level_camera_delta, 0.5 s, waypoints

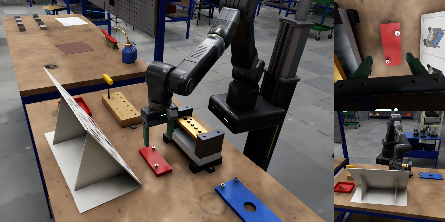R 5 525 702, 1 100 1, -86 1 -50, 76. Base. Camera 624, 3 51 86, 100 -6 0

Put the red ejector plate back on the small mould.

R492583498500500501500 B500500500
